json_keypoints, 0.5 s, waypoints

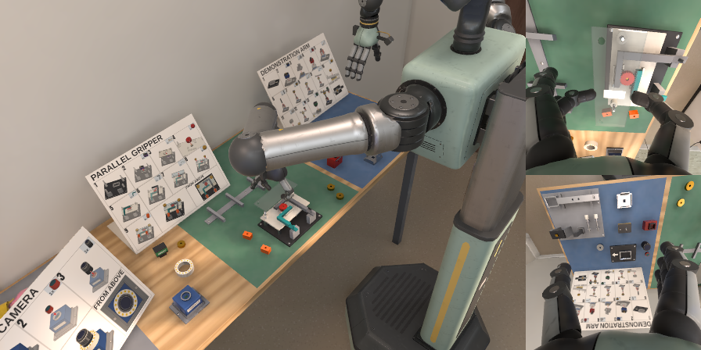R 445 -188 344, 0 0 -100, 0 100 0, 126, tips 0 -75 145, 23 74 147, 0 74 147, -23 74 147. L 438 306 100, -1 0 -100, -100 -1 1, 47, tips 0 34 131, 23 -83 142, 0 -31 132, -23 -86 142. Base. Camera -296 993 1098, 56 -49 -67, -71 -69 -9
{"right": {"points": [445.1, -187.7, 463.7, 444.8, -260.9, 343.7, 445.0, -114.8, 343.6], "thumb": [0.0, -75.3, 145.1], "index": [23.0, 73.7, 146.7], "middle": [0.0, 73.7, 146.7], "ring": [-23.0, 73.7, 146.7]}, "left": {"points": [439.0, 306.1, 220.3, 404.4, 306.1, 100.5, 471.8, 306.9, 100.0], "thumb": [0.0, 33.9, 130.6], "index": [23.0, -83.3, 142.3], "middle": [0.0, -31.2, 131.5], "ring": [-23.0, -86.0, 141.7]}, "base": [0.0, 0.0, 0.000]}

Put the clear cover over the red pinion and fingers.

{"right": {"points": [450.7, -187.4, 461.4, 450.0, -260.5, 341.5, 450.1, -114.4, 341.4]}, "left": {"points": [443.5, 306.1, 218.3, 415.9, 306.1, 98.6, 468.5, 306.7, 98.1], "thumb": [0.0, 30.8, 130.4], "index": [23.0, -83.0, 142.4], "middle": [0.0, -27.1, 129.9], "ring": [-23.0, -85.9, 141.7]}, "base": [-29.0, -2.0, 0.000]}
